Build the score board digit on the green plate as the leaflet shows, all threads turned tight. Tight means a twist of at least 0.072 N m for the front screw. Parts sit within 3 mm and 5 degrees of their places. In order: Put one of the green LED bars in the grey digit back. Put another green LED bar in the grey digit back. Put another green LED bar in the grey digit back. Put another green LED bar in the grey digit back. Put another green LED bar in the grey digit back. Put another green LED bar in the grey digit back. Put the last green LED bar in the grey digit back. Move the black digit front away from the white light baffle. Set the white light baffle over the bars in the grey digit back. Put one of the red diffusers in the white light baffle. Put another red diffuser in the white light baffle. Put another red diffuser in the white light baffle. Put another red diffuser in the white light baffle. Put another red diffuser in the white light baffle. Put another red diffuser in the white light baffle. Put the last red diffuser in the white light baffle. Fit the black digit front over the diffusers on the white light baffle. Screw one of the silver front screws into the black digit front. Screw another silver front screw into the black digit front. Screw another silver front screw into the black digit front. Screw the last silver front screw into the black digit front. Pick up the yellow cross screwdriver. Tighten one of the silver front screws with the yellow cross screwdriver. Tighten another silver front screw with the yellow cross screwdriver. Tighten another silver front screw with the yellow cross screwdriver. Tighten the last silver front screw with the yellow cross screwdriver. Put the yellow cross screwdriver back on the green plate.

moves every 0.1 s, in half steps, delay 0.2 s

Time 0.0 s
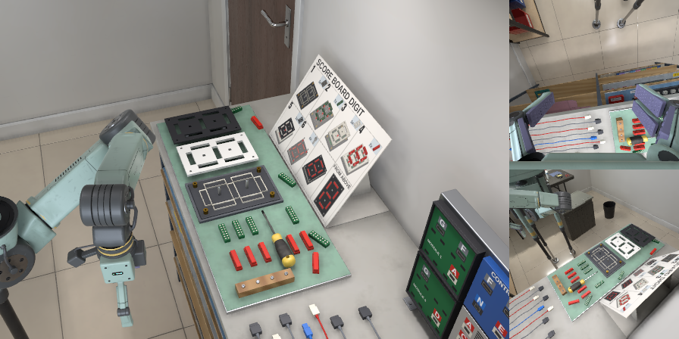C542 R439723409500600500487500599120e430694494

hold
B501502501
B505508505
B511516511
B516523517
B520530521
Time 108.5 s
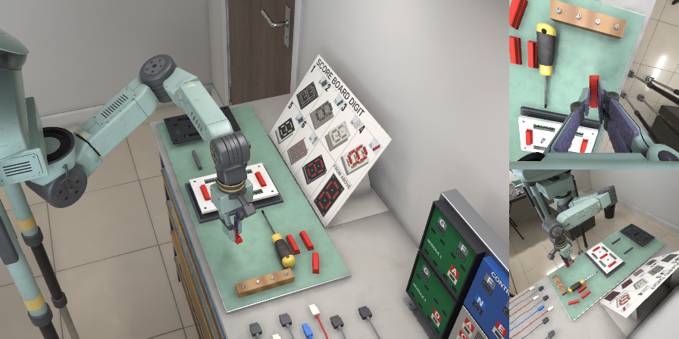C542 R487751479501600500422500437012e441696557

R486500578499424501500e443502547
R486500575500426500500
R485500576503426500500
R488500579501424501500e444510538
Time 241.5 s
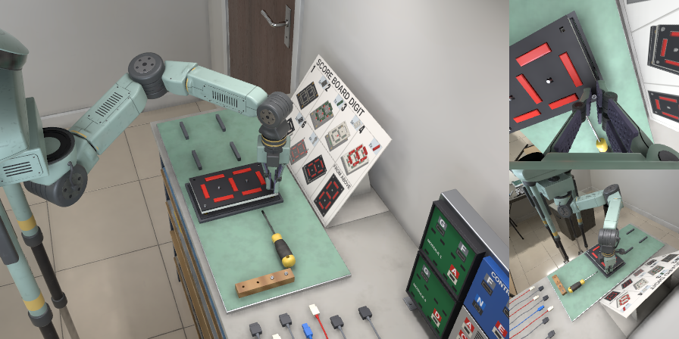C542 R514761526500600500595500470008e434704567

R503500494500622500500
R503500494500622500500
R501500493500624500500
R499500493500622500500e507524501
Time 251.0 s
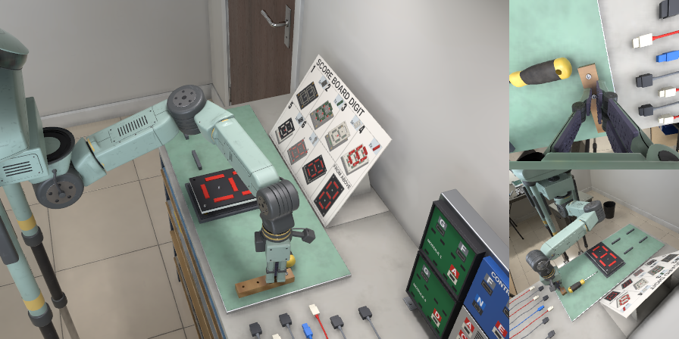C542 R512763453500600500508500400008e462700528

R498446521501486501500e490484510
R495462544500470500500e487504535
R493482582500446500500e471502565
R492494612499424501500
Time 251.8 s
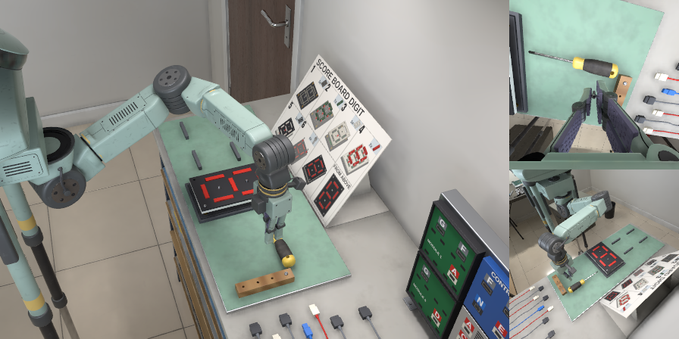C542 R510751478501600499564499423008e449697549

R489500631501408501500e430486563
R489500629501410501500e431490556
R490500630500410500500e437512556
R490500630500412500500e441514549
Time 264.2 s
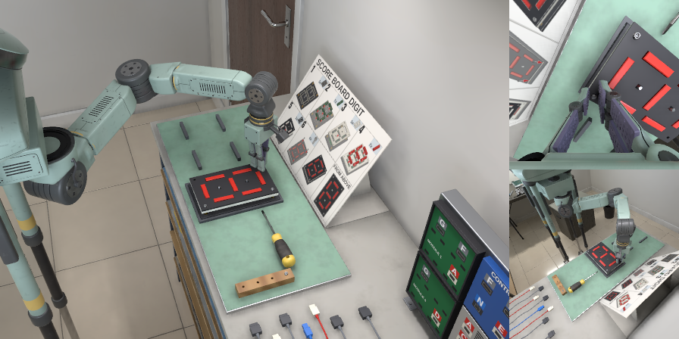C542 R506761548500600500446500416015e421712577

R500500508500376500500
R499500507500374500500
R497500506500374500500
R497500506499376499500
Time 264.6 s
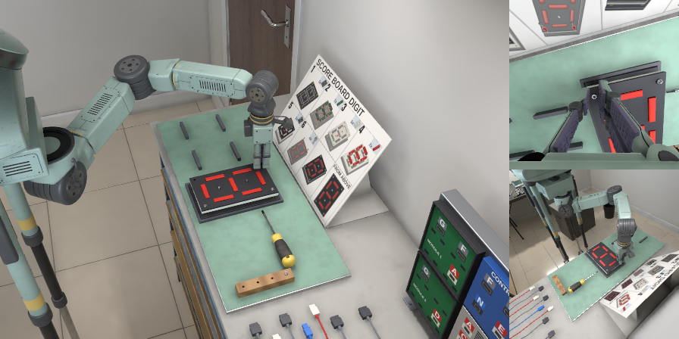C542 R506761550500600500531500405015e420708577

R496500504499378499500
R494500503500376500500
R493500501500374500500e494482497
R493500501500376500500
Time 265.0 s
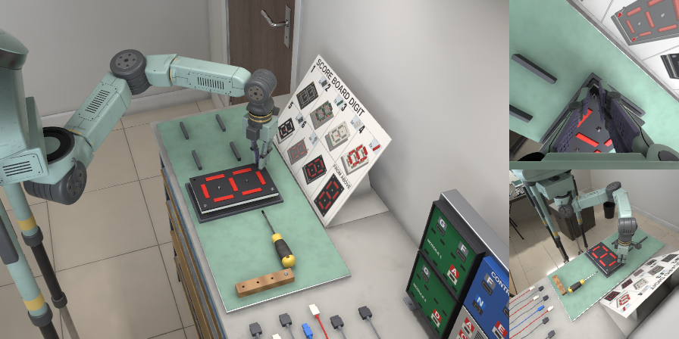C542 R505761551500600500593500464015e419703576

R493500501500378500500
R494500497500374500500
R496500496500382500500
R497500497500426500500
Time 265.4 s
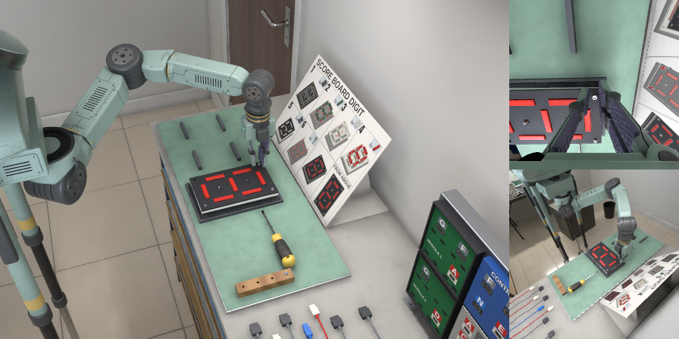C542 R504761551500600500586500551015e417698575

hold
hold
hold
R500500500500500500485
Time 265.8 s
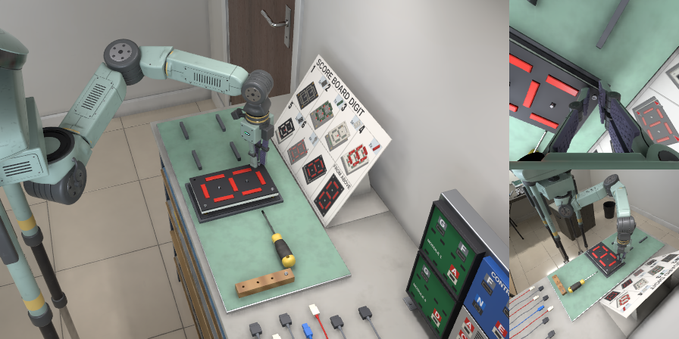C542 R504761550500600500565500576015e416696574

hold
hold
hold
hold
hold
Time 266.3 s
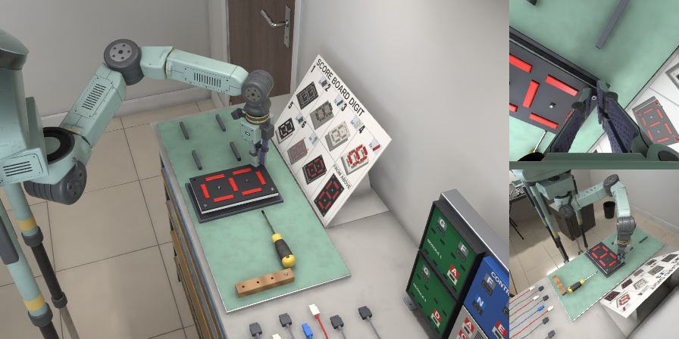C542 R504761551500600500565500576009e416696574

R500498500500526500500
R503498503500574500500
R506498503499612501500
R507498501500624500500
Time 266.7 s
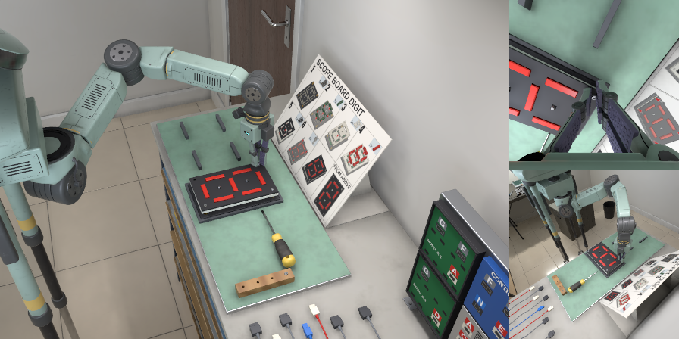C542 R504762551500600500581500559008e417698575

R506498500500626500500
R506498497500626500500
R504498496500626500500
R504498496500622500500
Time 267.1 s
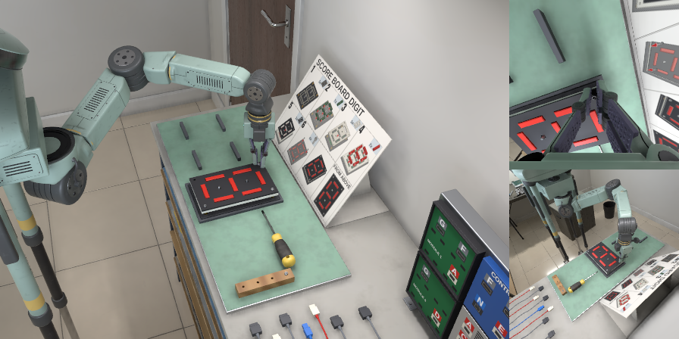C542 R505762551500600500596500474008e418703576

R503498494499622501500e511528503
R501498493499626501500
R501498493500622500500
R500498492500624500500
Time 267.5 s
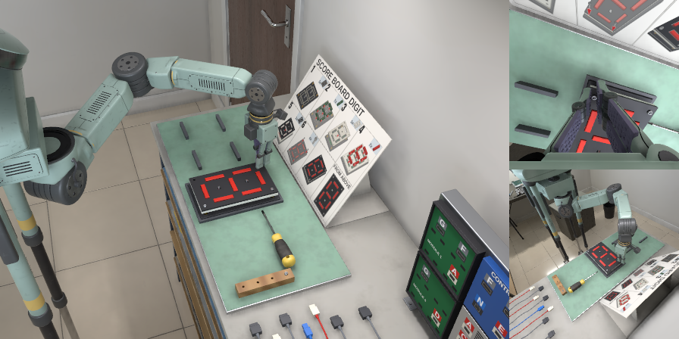C542 R506762550500600500540500408008e420708577

R499498493500624500500
R497498491500626500500
R497498494500598500510
R497498497500550500507
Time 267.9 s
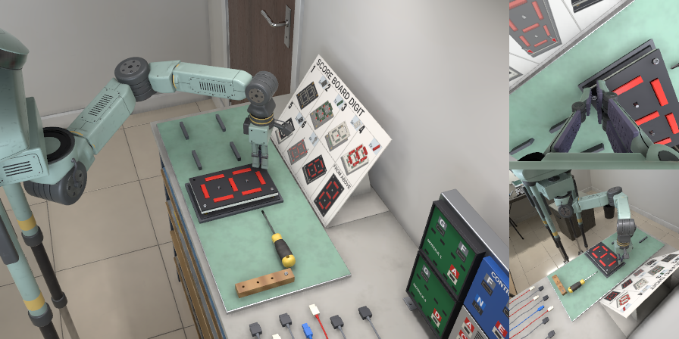C542 R506762549501600500454500411008e421712577

hold
hold
R501500501499474501500
R501500504499426501500
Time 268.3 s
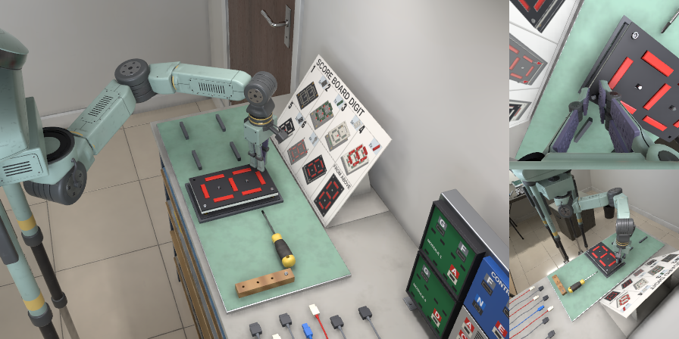C542 R506761548501600500435501424015e421712577

R503500506500390500500
R501500507500378500500
R499500507500378500500e499490499
R499500507500378500500
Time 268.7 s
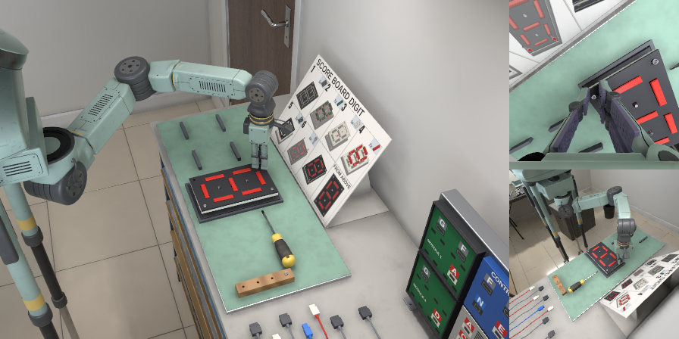C542 R506761549500600500498500400015e421710577

R499500507500374500500
R497500506500376500500
R494500503500378500500
R493500501500376500500
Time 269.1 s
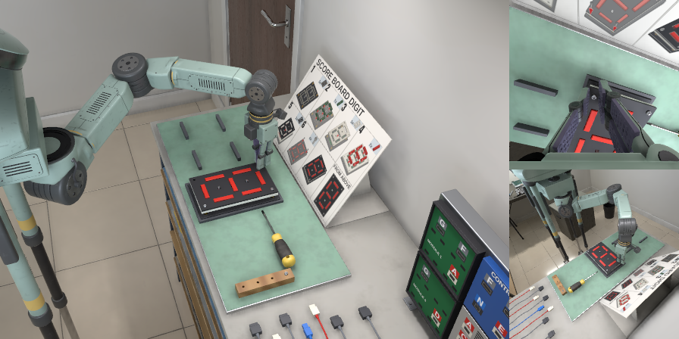C542 R506761551500600500576500435015e419706577

R493500501500376500500
R493500501500376500500
R493500499500378500500
R494500497500376500500
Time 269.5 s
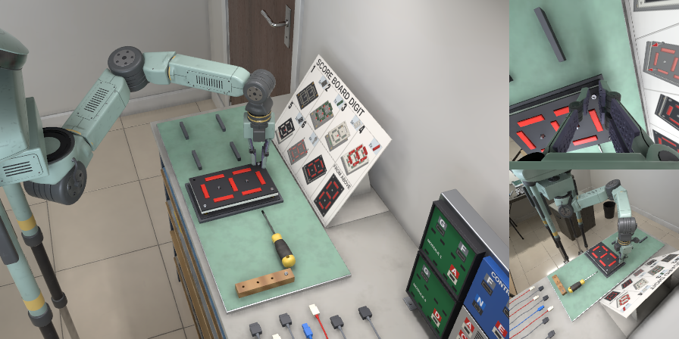C542 R504761551500600500598500520015e417701576

R496500496500400500500
R499500499500452500500e497496500
hold
hold
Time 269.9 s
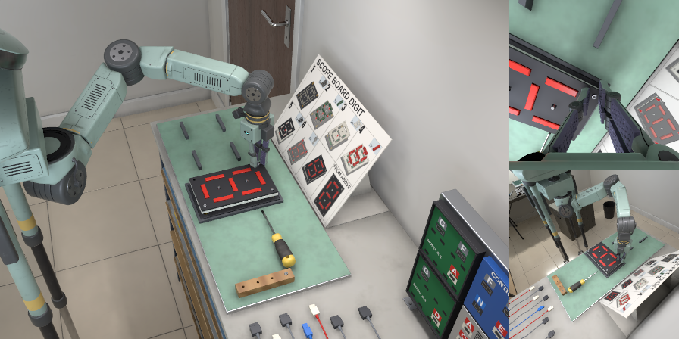C542 R504761550500600500565500576015e417696574

hold
R500500500500500500485
hold
hold
hold
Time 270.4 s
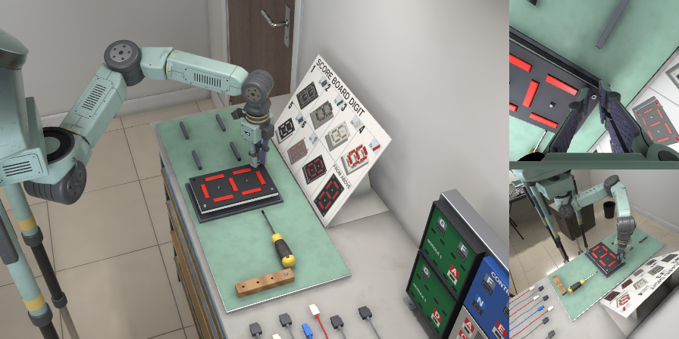C542 R504761551500600500565500576011e417697575

hold
hold
R501498501500528500500
R503498503500574500500
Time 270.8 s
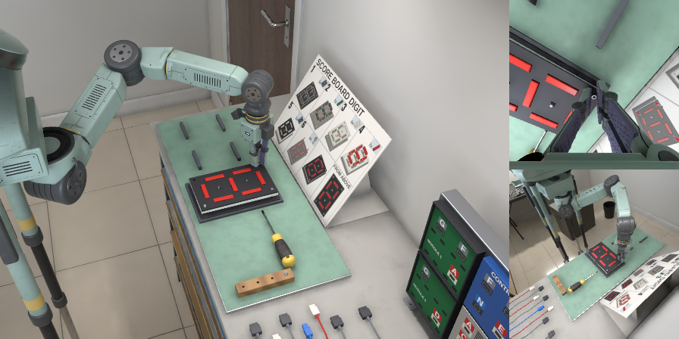C542 R504762551500600500565500576008e417697575

R506498503500610500500
R507498501500622500500
R507498501500624500500
R507498499500624500500
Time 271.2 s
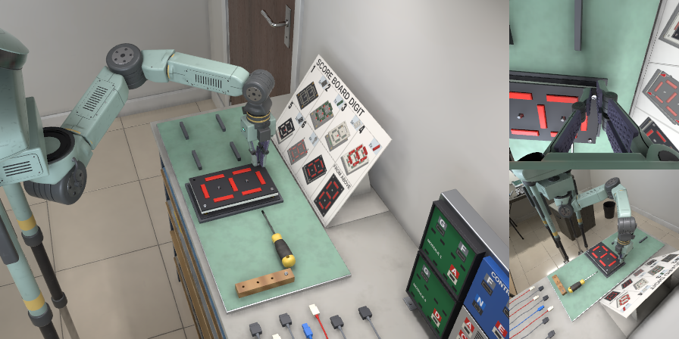C542 R504762551500600500598500518008e418701576

R507498499500622500500
R506498497500624500500
R504498496500622500500
R504498493500624500500
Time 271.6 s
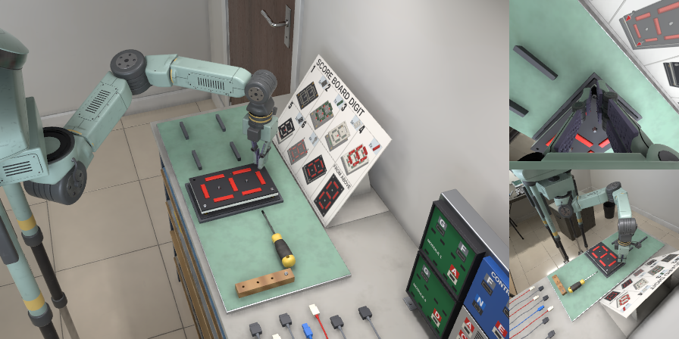C542 R506762551500600500576500435008e419706576

R504498493500624500500
R501498493500622500500
R499498493499624501500e506524503
R497498494499624501500
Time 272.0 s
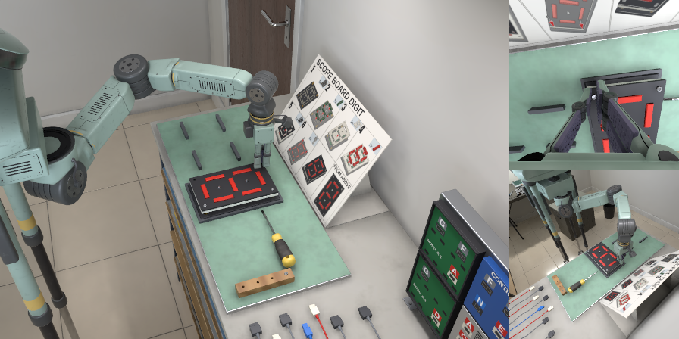C542 R506762549500600500496500400008e421710577

R497498494500600500510
R497498497500552500507
hold
hold
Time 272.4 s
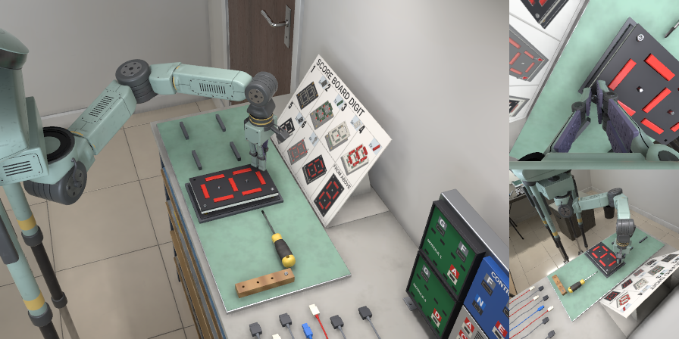C542 R506761548500600500435501424014e421713577

R501502501500472500500
R503500503500424500500
R503500506500388500500
R501500507500378500500
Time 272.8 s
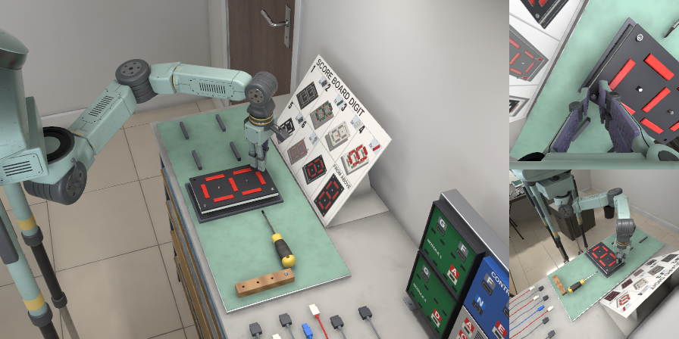C542 R506761549500600500455500411015e421712577

R500500508500376500500
R499500507499376499500
R497500506500374500500
R496500504500376500500
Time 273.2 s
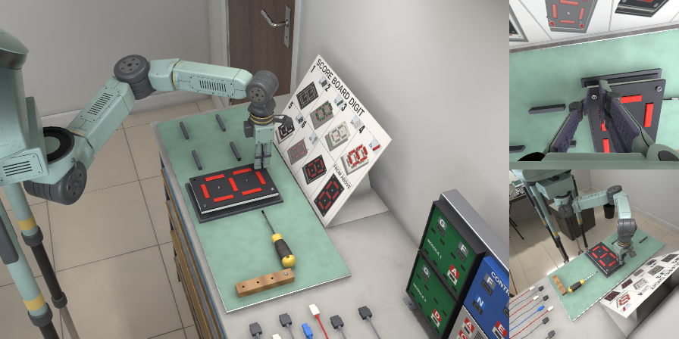C542 R506761550500600500541500409015e420708577

R494500503500378500500e493484499
R493500504500378500500
R493500501500378500500
R494500500500376500500
